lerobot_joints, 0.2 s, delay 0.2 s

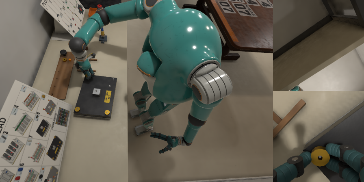R joints 59 44 -49 104 -115 99 118, 441 -155 826, 0 -1 -100, -56 83 0, 18, tips 0 -17 146, 12 18 147, -12 17 147. L joints -11 4 36 25 -42 104 -107, 102 323 610, 97 -19 14, 7 81 58, 126, tips 0 75 145, 12 -74 147, -12 -74 147. Torso joints 470. Base. Camera 380 392 1544, -24 -44 -86, -95 30 12
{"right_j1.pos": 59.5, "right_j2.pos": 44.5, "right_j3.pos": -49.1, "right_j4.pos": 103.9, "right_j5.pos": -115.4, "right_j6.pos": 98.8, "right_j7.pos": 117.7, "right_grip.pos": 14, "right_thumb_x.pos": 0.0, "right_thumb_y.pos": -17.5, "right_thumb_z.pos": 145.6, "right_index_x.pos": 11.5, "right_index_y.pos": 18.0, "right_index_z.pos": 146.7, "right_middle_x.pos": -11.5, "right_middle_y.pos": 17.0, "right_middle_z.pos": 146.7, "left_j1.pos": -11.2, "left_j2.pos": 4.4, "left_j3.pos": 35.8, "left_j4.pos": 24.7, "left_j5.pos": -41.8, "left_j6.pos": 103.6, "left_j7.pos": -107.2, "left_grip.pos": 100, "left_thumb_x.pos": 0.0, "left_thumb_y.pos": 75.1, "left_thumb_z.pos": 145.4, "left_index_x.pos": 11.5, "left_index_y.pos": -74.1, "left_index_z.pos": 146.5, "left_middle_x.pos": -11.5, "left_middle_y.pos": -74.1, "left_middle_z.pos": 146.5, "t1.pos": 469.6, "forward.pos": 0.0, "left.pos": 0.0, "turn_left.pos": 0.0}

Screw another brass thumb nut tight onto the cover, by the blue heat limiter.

{"right_j1.pos": 55.8, "right_j2.pos": 41.6, "right_j3.pos": -43.6, "right_j4.pos": 104.1, "right_j5.pos": -118.8, "right_j6.pos": 102.9, "right_j7.pos": 155.0, "right_grip.pos": 3, "right_thumb_x.pos": 0.0, "right_thumb_y.pos": -14.6, "right_thumb_z.pos": 144.4, "right_index_x.pos": 11.5, "right_index_y.pos": 15.7, "right_index_z.pos": 145.7, "right_middle_x.pos": -11.5, "right_middle_y.pos": 15.5, "right_middle_z.pos": 145.3, "left_j1.pos": -11.2, "left_j2.pos": 4.4, "left_j3.pos": 35.8, "left_j4.pos": 24.7, "left_j5.pos": -41.8, "left_j6.pos": 103.6, "left_j7.pos": -107.2, "left_grip.pos": 100, "left_thumb_x.pos": 0.0, "left_thumb_y.pos": 75.1, "left_thumb_z.pos": 145.4, "left_index_x.pos": 11.5, "left_index_y.pos": -74.1, "left_index_z.pos": 146.5, "left_middle_x.pos": -11.5, "left_middle_y.pos": -74.1, "left_middle_z.pos": 146.5, "t1.pos": 469.5, "forward.pos": 0.0, "left.pos": 0.1, "turn_left.pos": 0.0}
